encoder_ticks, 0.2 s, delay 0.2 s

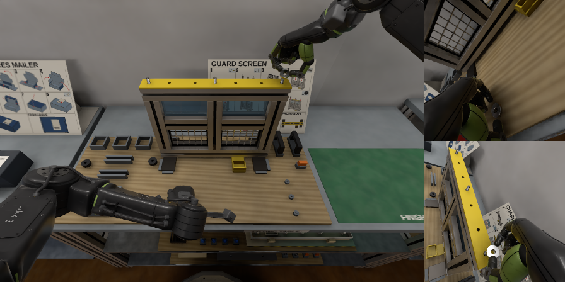R joints 96 45 -75 82 96 -73 -7, 572 -195 354, 0 0 -100, 71 71 0, 10, tips 17 29 107, 18 64 108, 6 44 67, -10 41 60, -21 40 55. L joints 57 24 -104 119 18 -106 99, 349 92 12, -2 26 -96, -100 -10 0, 21, tips 17 -21 106, 17 -72 108, 6 -43 75, -10 -40 66, -21 -39 60. Torso joints 459. Base. Head 0 49. Camera 102 -1 626, 66 0 -75, 0 -100 0
3143,2561,1199,2977,3145,1214,1966,10,17,29,107,18,64,108,6,44,67,-10,41,60,-21,40,55,2701,2326,865,3407,2249,839,3178,21,17,-21,106,17,-72,108,6,-43,75,-10,-40,66,-21,-39,60,459,0,0,2048,2048,2602

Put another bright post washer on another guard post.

3143,2560,1199,2976,3145,1214,1965,0,17,32,106,18,60,106,7,44,66,-10,41,60,-21,40,55,2697,2324,863,3400,2244,845,3179,13,17,-28,106,17,-67,107,6,-43,75,-10,-40,67,-21,-39,60,459,0,0,2048,2048,2601
